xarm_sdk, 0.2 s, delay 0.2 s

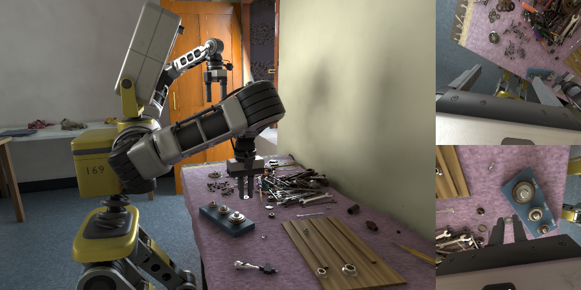R 362 -50 93, 0 -1 -100, -100 -3 0, 18. L 340 271 373, -1 0 -100, 31 -95 0, 110. Base. Camera 119 -818 472, 19 95 -25, 98 -21 -4
right.set_servo_cartesian([362.1, -49.8, 93.2, -179.8, -0.3, -88.0])
right.set_gripper_position(143)
left.set_servo_cartesian([339.6, 270.8, 372.8, -179.9, 0.3, 17.9])
left.set_gripper_position(850)
base.move(0.0, 0.0, 0.0)

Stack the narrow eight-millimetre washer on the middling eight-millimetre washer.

right.set_servo_cartesian([288.6, 13.1, 88.6, -179.9, -0.1, -88.1])
right.set_gripper_position(0)
left.set_servo_cartesian([339.7, 270.8, 372.7, -179.9, 0.3, 17.9])
base.move(-0.2, 0.0, 0.0)
